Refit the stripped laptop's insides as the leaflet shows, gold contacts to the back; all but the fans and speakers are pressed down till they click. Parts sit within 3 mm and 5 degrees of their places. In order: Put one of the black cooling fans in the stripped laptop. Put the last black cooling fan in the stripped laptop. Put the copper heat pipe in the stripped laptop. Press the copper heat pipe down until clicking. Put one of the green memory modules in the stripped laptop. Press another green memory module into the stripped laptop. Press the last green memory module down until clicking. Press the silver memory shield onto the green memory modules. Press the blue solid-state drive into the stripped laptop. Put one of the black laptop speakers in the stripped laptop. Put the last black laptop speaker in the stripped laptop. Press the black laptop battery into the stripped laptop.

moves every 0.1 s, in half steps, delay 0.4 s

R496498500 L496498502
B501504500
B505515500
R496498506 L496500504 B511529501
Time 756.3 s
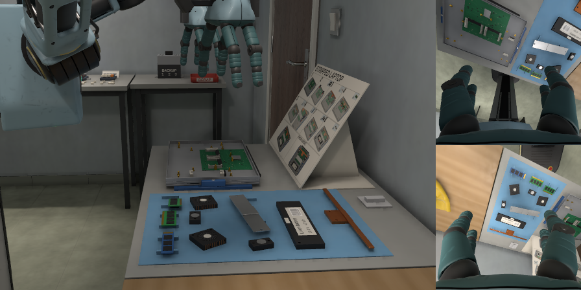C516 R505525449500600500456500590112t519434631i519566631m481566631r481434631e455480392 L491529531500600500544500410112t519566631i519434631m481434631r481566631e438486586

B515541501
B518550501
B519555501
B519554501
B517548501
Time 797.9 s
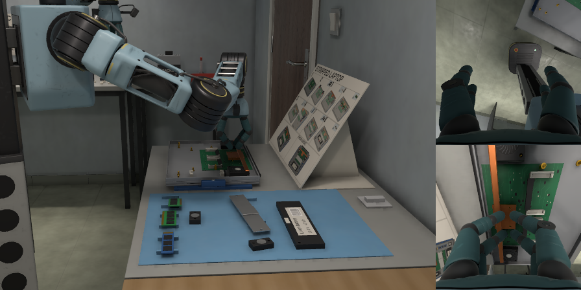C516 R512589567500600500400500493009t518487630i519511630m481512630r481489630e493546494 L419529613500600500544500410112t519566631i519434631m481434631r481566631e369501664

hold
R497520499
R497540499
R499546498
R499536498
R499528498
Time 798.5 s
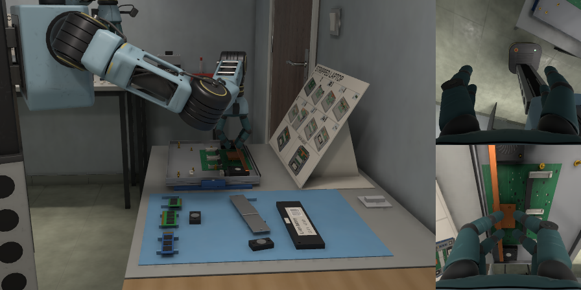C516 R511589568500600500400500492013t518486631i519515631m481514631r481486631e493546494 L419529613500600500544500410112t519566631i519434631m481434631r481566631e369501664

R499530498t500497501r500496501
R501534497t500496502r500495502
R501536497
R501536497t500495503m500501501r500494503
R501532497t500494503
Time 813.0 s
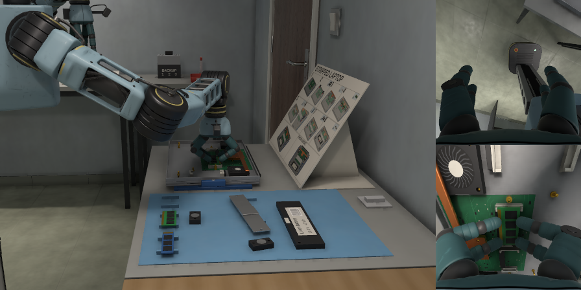C516 R499600556500600500400500492019t519483608i519518609m481518609r481483609e471549485 L399529611500600500544500410112t519566631i519434631m481434631r481566631e349501662

R499510498
R499516498
R499520498
R499520498
R499524498
hold
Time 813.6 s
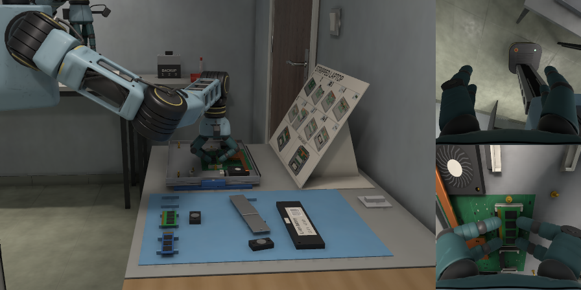C516 R499601556500600500400500492019t519483609i519518609m481518609r481483609e471550485 L398529611500600500544500410112t519566631i519434631m481434631r481566631e349501662

R499524498
R499522496
R499510496
R499498496
R499496496
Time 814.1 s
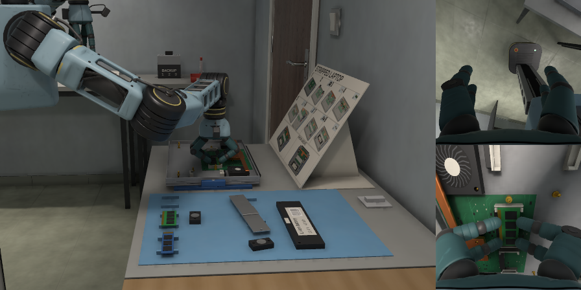C516 R499601556501600500400501492019t519483608i519518608m481518608r481483608e471550485 L398529611500600500544500410112t519566631i519434631m481434631r481566631e349501662

hold
hold
R499498498t500503498
hold
Rt500502498i500497498m500496498r500503498
Rt500501499i500499499m500499499r500501499
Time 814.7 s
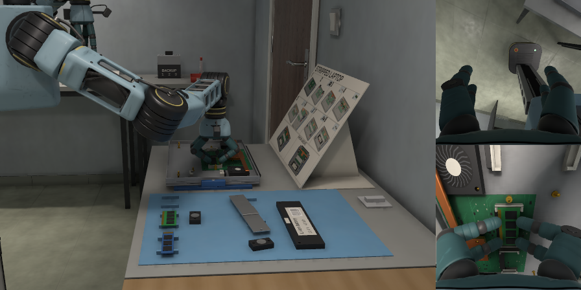C516 R499601556500600500400500492019t519483609i519518609m481518609r481483609e471550485 L399529612500600500544500410112t519566631i519434631m481434631r481566631e349501662

Rt500499500i500501500m500501500r500499500
Rt500496501i500503500m500503500r500496500
Ri500504500m500504500
Rt500496500i500502500m500502500
Rt500498500r500498500
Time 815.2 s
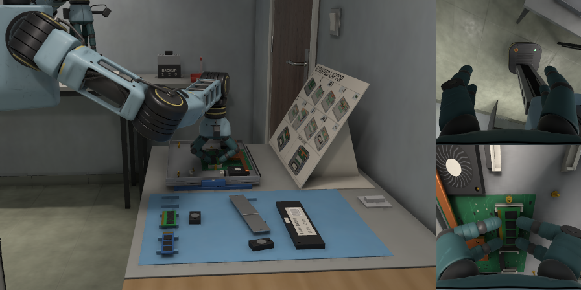C516 R499601556500600500400500492019t519483609i519518609m481518609r481483609e471550485 L399529611500600500544500410112t519566631i519434631m481434631r481566631e349501662

hold
R499494498
R499474496
R496450491
R487434458
R474434420
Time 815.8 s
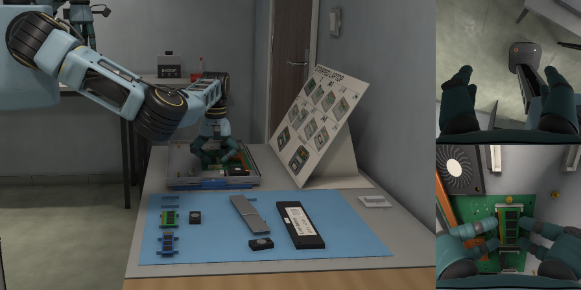C516 R499601556500600500400500492027t519479609i519521609m481521609r481479609e471550485 L399529611500600500544500410112t519566631i519434631m481434631r481566631e349501662

R465454380
R458478359
R455496350
R455500350
R455500350
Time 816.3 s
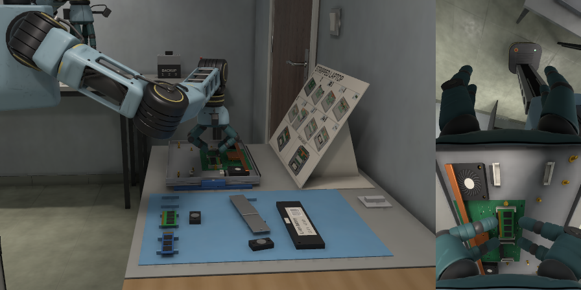C516 R497591550501600500400501492027t519479609i519521609m481521609r481479609e471547478 L399529612500600500544500410112t519566631i519434631m481434631r481566631e349501662

R455500350
R452500349
R452500349
R453500351e396326445
R456504358
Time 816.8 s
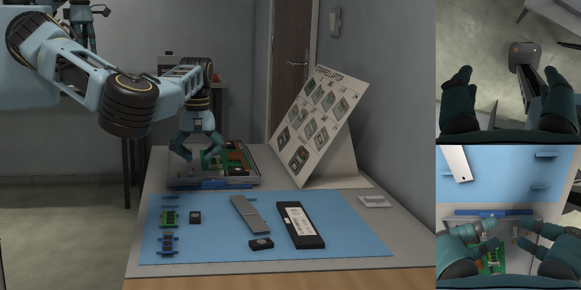C516 R488588518501600501400501492027t519479609i519521609m481521609r481479609e460536446 L399529611500600500544500410112t519566631i519434631m481434631r481566631e349501662

R466520389
R476536425
R490532463
hold
R499504496
